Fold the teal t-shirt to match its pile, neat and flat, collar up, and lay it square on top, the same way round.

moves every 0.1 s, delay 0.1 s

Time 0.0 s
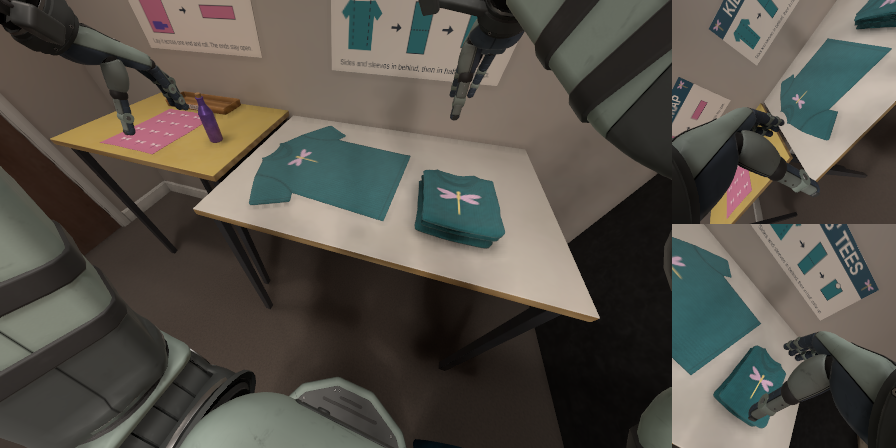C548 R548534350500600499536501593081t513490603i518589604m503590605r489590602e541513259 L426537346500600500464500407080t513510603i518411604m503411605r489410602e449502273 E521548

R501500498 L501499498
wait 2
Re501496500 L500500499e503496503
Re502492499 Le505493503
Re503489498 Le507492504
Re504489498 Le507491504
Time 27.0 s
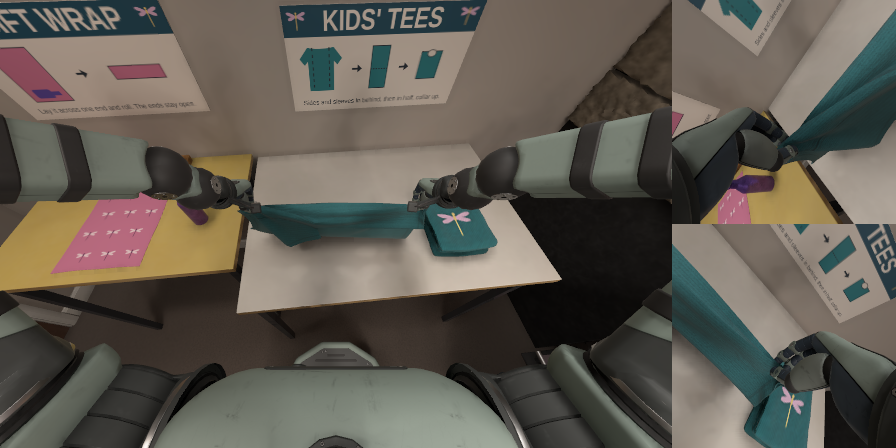C556 R552613341500600500500500600000t515538602i520550605m503548604r490545602e578513276 L443612341499600500500500400000t513465602i514451605m503453604r490457602e413516276 E500556

Rt501523488r500499500
hold
hold
Rt501523487i497481492m501493497
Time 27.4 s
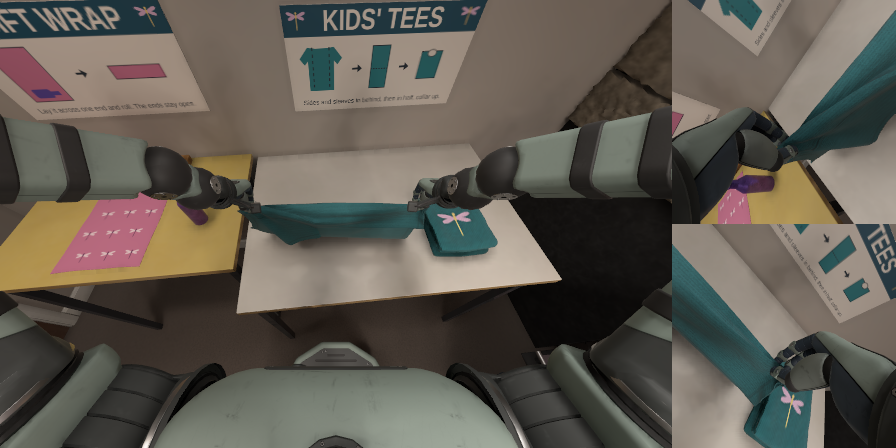C556 R552613341500600500500500600000t515538602i520550605m503547604r490544602e578513275 L443612341499600500500500400000t513465602i514451605m503453604r490457602e413515275 E500556

Rr500499500
hold
Rm501493497
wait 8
R501494497 L500495497
R501489495 L500490495
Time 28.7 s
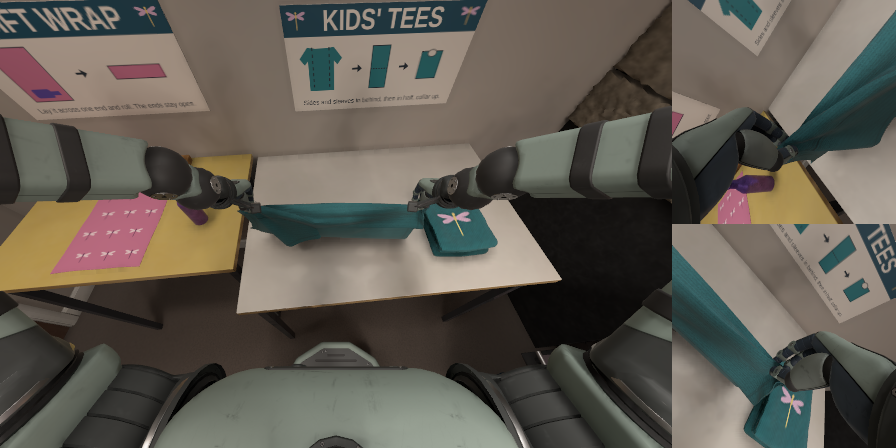C556 R552613341500600500500500600000t516538603i521550605m503547605r490543602e578513275 L443612341500600500500500400000t513465602i514451605m503453604r490457602e413516275 E500556

R500485493 L500485493
R500484492 L500483493
R500482491 L500481492
R501480491 L500480491
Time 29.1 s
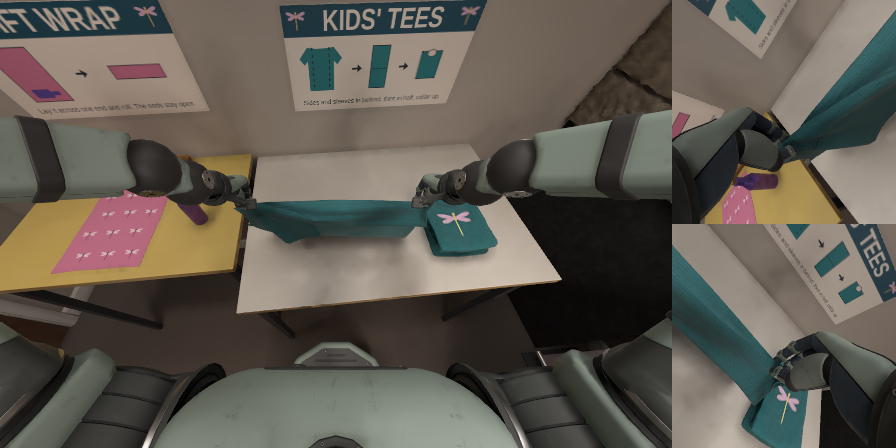C556 R552607338500600500500500600000t516538603i521550605m503547605r490543602e579510270 L443606339500600500500500400000t513465602i514451605m503453604r490457602e412513271 E500556

R500478490 L500479489
R500478488 L499478488
R500478486e507495479 L499477487e494496480
R500477485e530509485 L500477486e486501482
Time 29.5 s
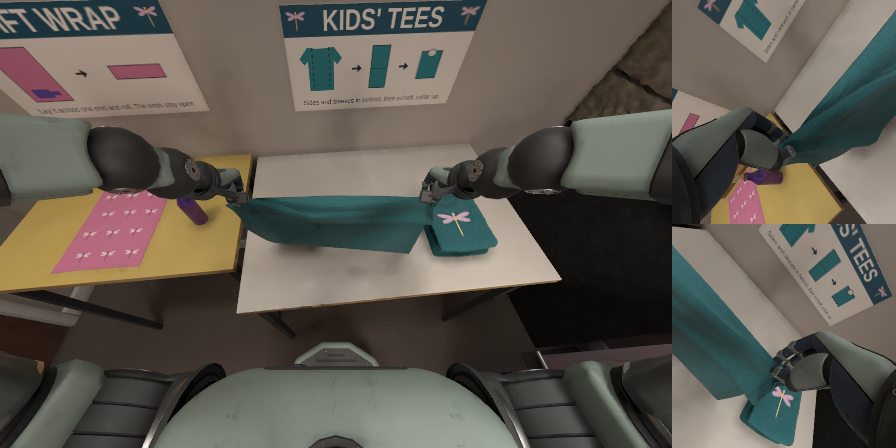C556 R552598334500600500501500600000t516538603i521550605m503547605r490543602e579507261 L443597335500600500500500400000t513465602i514451605m503453604r490457602e412509262 E500556

R500476486e542520492 L501478486e476511489
R502477486e537521494 L502477486e471517493
R501478485e528518495 L501478485e474517495
R500478483e522515495 L499478484e480515496
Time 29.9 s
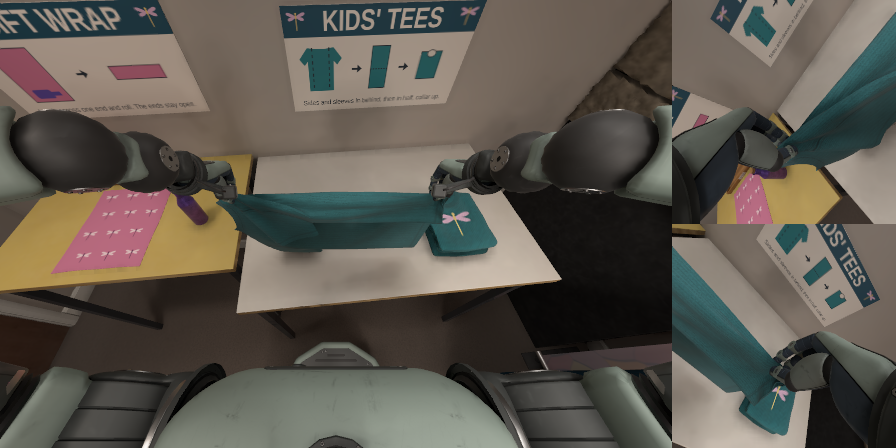C556 R552588328500600500500500600000t516538603i521550605m503547605r490543602e593513256 L444587329500600500500500400000t513465602i514451605m503453604r490457602e402513256 E500556

R499479483e517513496 L499479484e484512496
R500480483e513511496 L499480483e487511496
R501483483e511509496 L500482484e490508497
R501484483e509507497 L500484484e492507497
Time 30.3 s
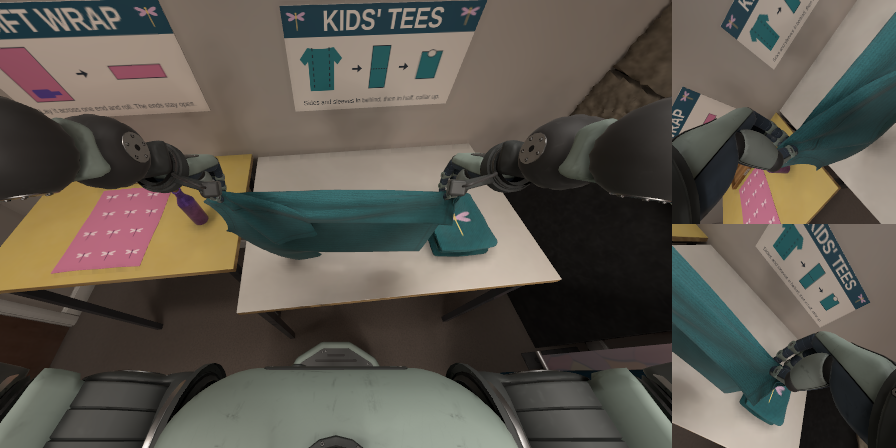C556 R552579322500600500500500600000t516538603i521550605m503547605r490543602e601518254 L443578322500600500500500400000t513465602i514451605m503453604r490457602e395519254 E500556

R500486485e507506497 L501486485e494505498
R500487486e505505498 L500487487e496504498
R500489488e504504498 L500489488e497503498
R500492490e503502499 L500491490e497502499
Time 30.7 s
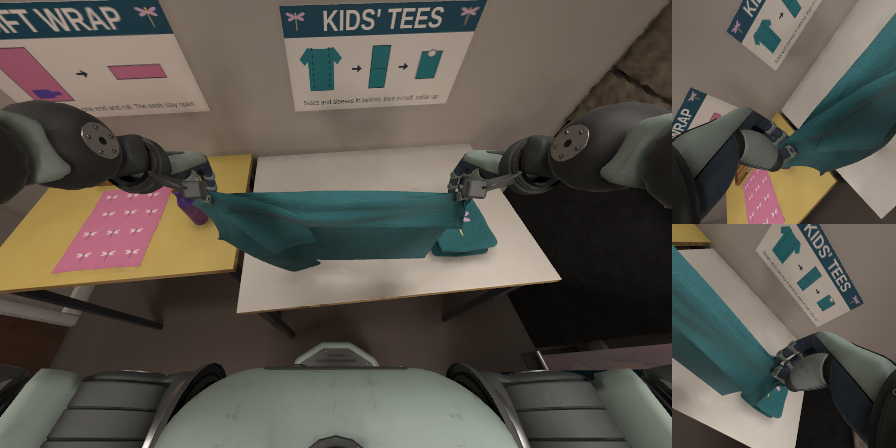C556 R552574317500600500500500600000t516538603i521550605m503547605r490543602e604521252 L443573317500600500500500400000t513465602i514451605m503453604r490457602e392522252 E500556

R500495494 L500495494
hold
hold
hold
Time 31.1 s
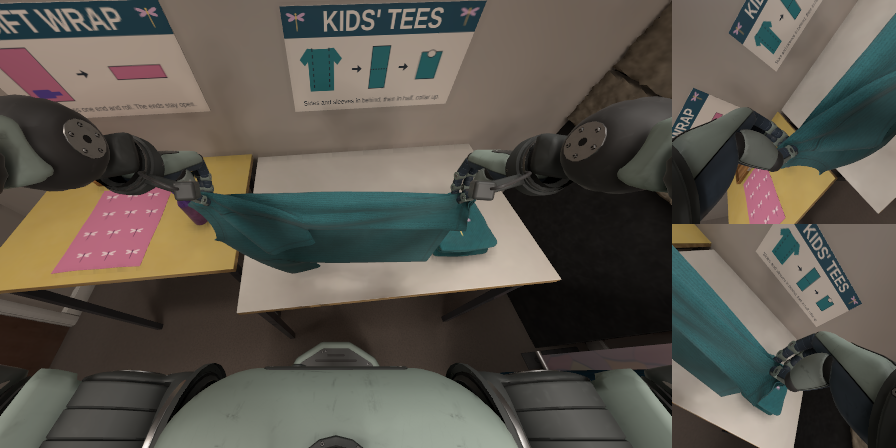C556 R552572314500600500500500600000t516538603i521550605m503547605r490543602e605522252 L444571315500600500500500400000t513465602i514451605m503453604r490457602e391522252 E500556

hold
hold
hold
hold
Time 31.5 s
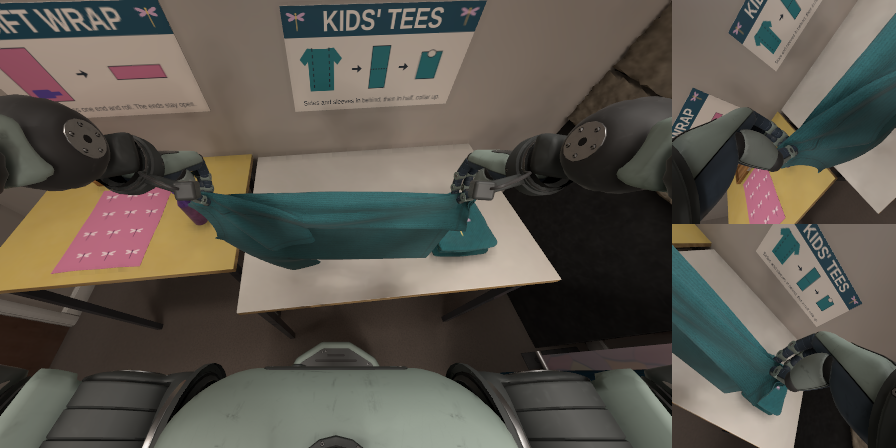C556 R552572314500600500500500600000t516538603i521550605m503547605r490543602e605522252 L444571315500600500500500400000t513465602i514451605m503453604r490457602e391522252 E500556

hold
hold
hold
hold
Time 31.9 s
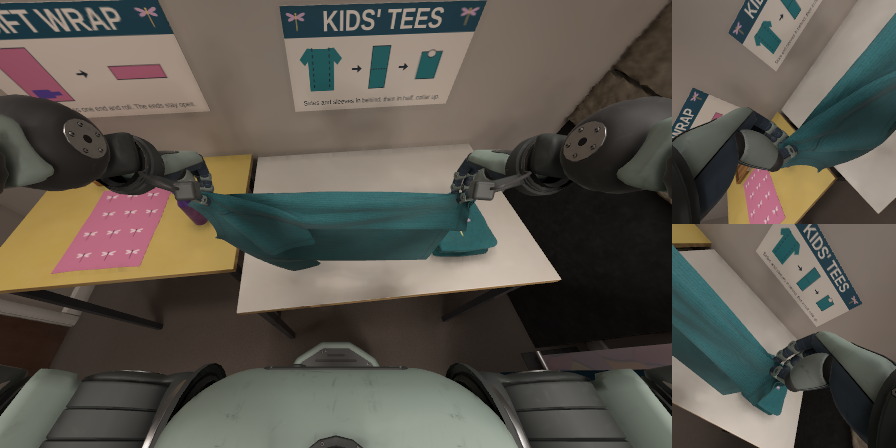C556 R552572314500600500500500600000t516538603i521550605m503547605r490543602e605522252 L444571315500600500500500400000t513465602i514451605m503453604r490457602e391522252 E500556

hold
hold
hold
hold
hold
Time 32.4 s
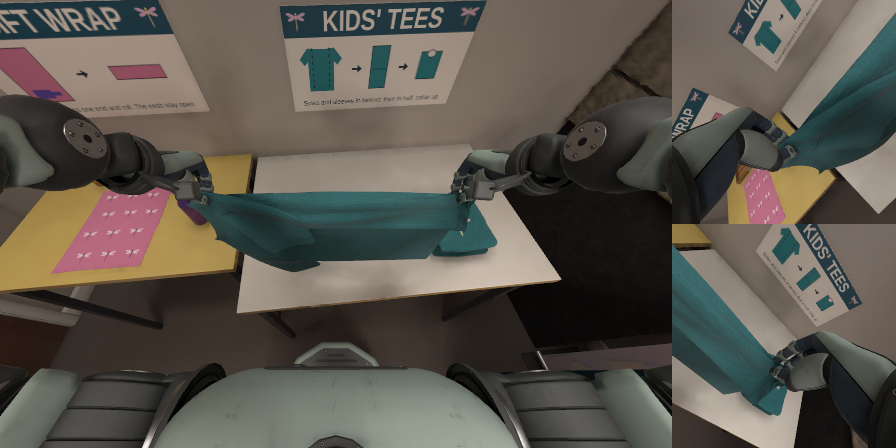C556 R552572314500600500500500600000t516538603i521550605m503547605r490543602e605522252 L444571315500600500500500400000t513465602i514451605m503453604r490457602e391522252 E500556

hold
hold
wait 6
R500504499 L500504499
R500509499 L500509499
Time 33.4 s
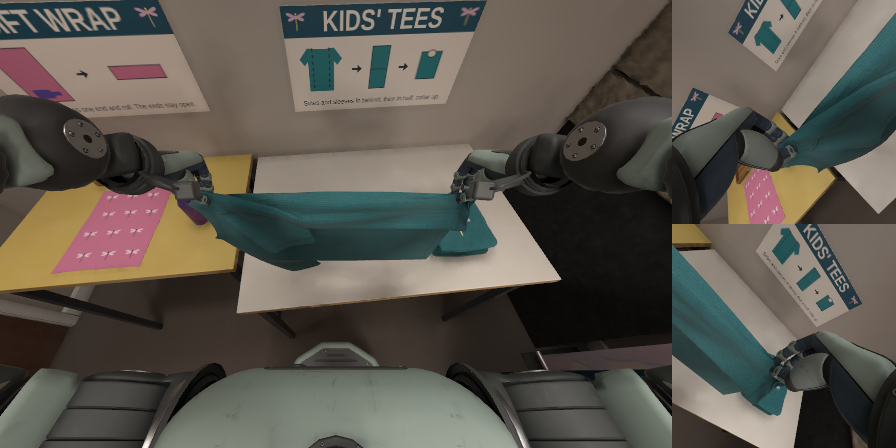C556 R552572314500600500500500600000t516538603i521550605m503547605r490543602e605522252 L444571315500600500500500400000t513465602i514451605m503453604r490457602e391522252 E500556

R500512500 L500512500
R500513502 L500513501
R500513503 L500513502
R500513503 L500514503
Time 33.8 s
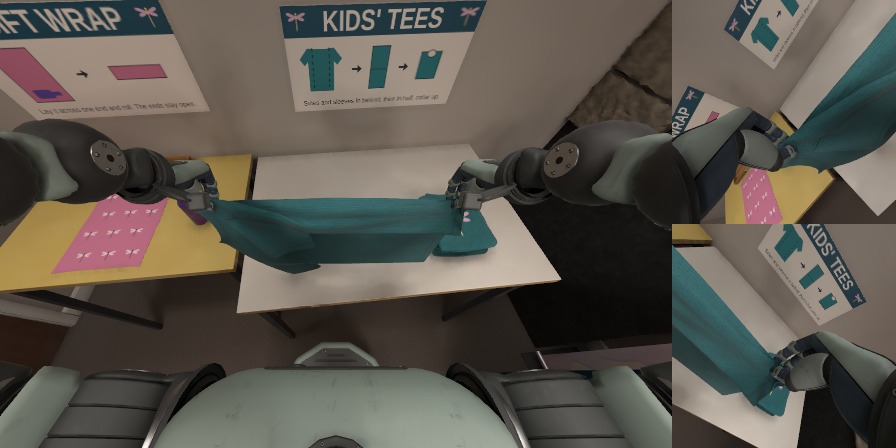C556 R552578315500600500500500600000t516538603i521550605m503547605r490543602e606523254 L444577315500600500500500400000t513465602i514451605m503453604r490457602e390523254 E500556

R500514505 L500514505
R500514507 L500513507
R500513511 L500512511
R500512515 L499513515
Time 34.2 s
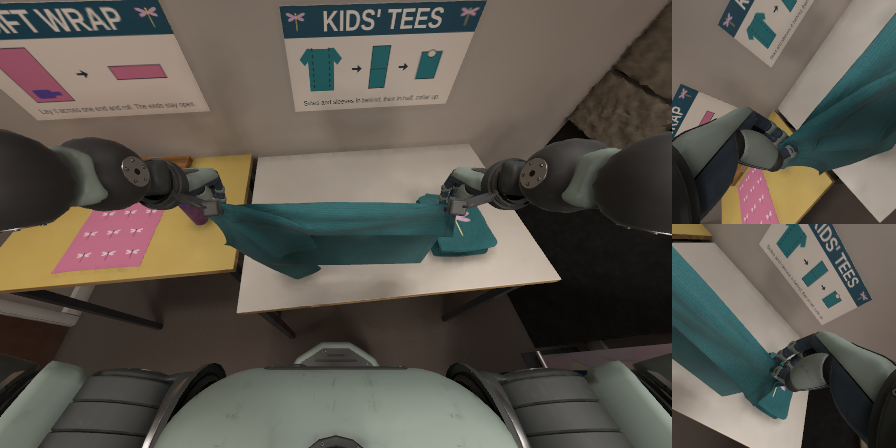C556 R552583318500600500500500600000t516538603i521550605m503547605r490543602e606524257 L444582318500600500500500400000t513465602i514451605m503453604r490457602e390525257 E500556

R500513517 L499513517
R500513518 L500513517
R501514518 L500514517
R501515517 L500515517
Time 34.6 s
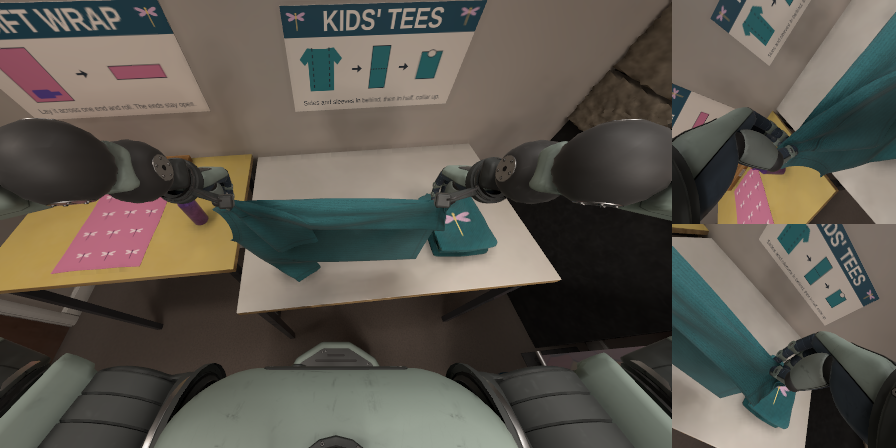C556 R552590326500600500500500600000t516538603i521550605m503547605r490543602e604525263 L443589326500600500500500400000t513465602i514451605m503453604r490457602e392526263 E500556

R500516517 L500516517
R500516517 L500516518
R500516518 L500517518
R500517519e498511518 L500516518
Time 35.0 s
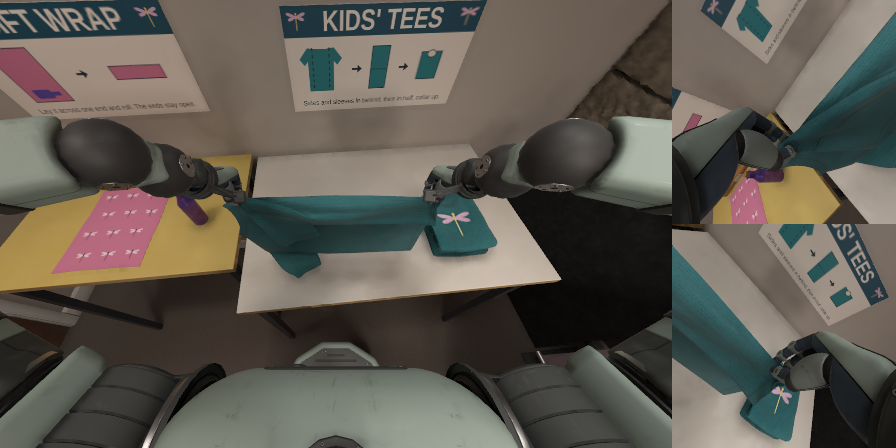C556 R552597334500600500500500600000t516538603i521550605m503547605r490543602e602527270 L443596334500600500501500400000t513465602i514451605m503453604r490457602e393528269 E500556

R500517519 L500517518
R500518519 L500518519
R500518519 L500518519
R500518519 L500518519e503513518
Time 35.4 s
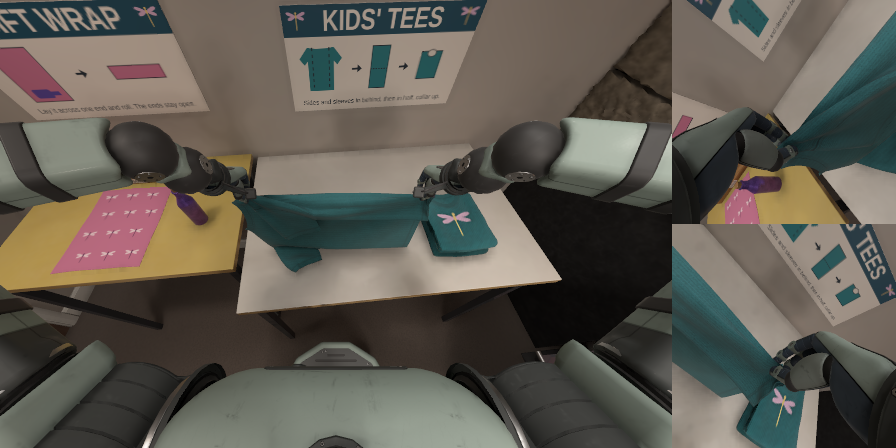C556 R552605342500600500500500600000t516538603i521550605m503547605r490543602e600531277 L443604343500600500501500400000t513465602i514451605m503453604r490457602e396530276 E500556

R500518519 L500518519e503513517
R500519519 L499518519
R500519519 L500518519
R501518519 L500519518
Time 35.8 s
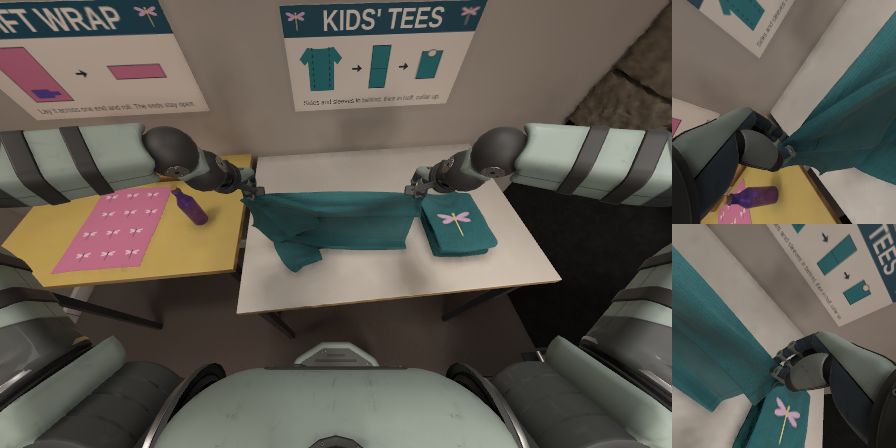C556 R552613351500600500500500600000t516538603i521550605m503547605r490543602e598535284 L443612351500600500501500400000t513465602i514451605m503453604r490457602e398535283 E500556

R501518519 L500519518
R500519518 L500519518
R499519518 L500519519
R500518518 L500518518
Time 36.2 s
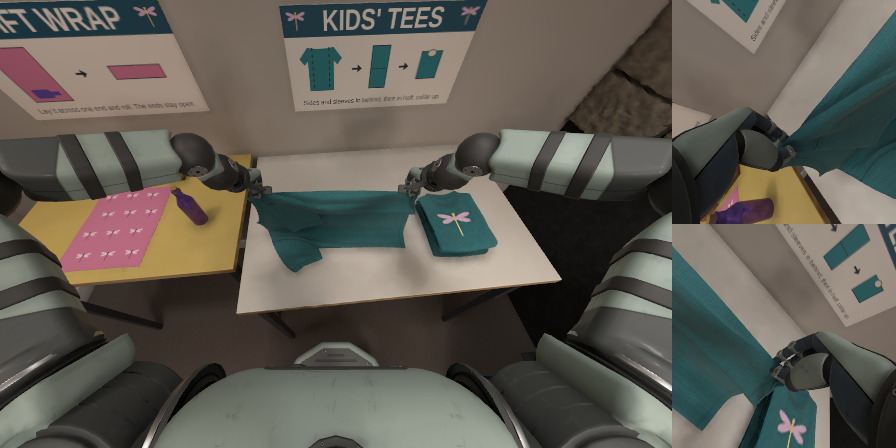C556 R552621358500600500500500600000t516538603i521550605m503547604r490543602e594540290 L443620359499600499501499400000t513465602i514451605m503453604r490457602e401540290 E500556

R500518518 L500518518
R500518517 L500518517
R500517517 L500517517
R500517517 L500517517
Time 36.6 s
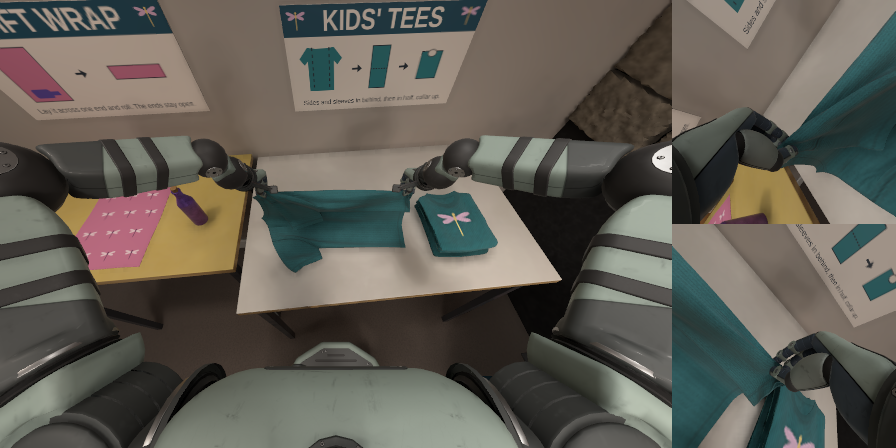C556 R552630368500600500500500600000t516538603i521550605m503547604r490543602e590545296 L443629368499600499501499400000t513465602i514451605m503453604r490457602e405545295 E500556

R500517516 L500517516
R500516516 L500516516501501500500
R500515516 L500515515
R500515515 L500515514
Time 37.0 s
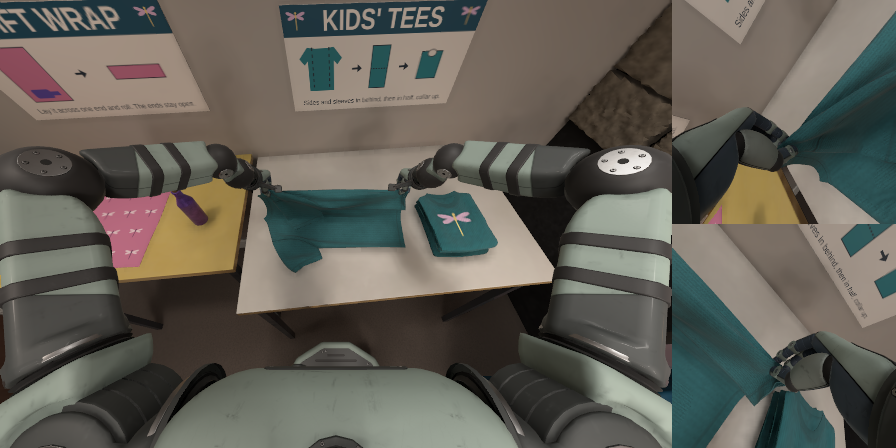C556 R552638375500600500500500600000t516538603i521550605m503547605r490543602e586550301 L443637376499600500500500400000t513465602i514451605m503453604r490457602e410550300 E500556

R500515514 L500514514
R500514513 L500513514
R501513512 L500513513
R501512512 L500512512
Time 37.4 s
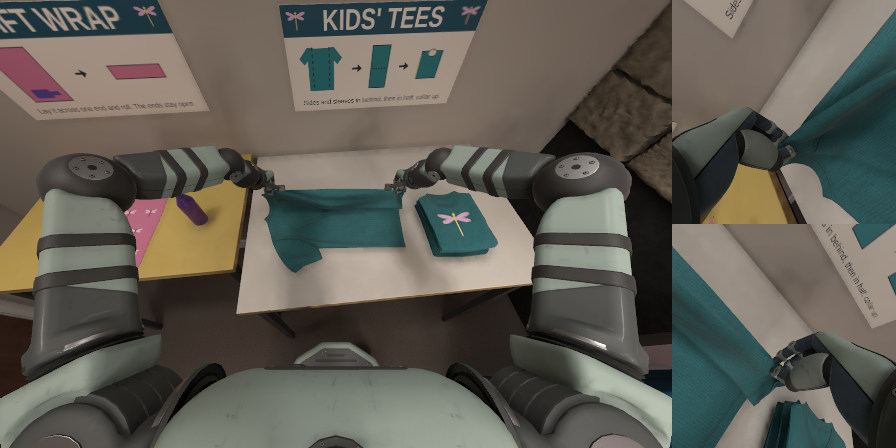C556 R552645382500600500500500600000t516538603i521550605m503547604r490543602e581556305 L443643382499600500500500400000t513465602i514451605m503453604r490457602e414556304 E500556

R500511511 L500511510
R500510510 L500510510
R500509509 L500510509
R500508508 L500509508
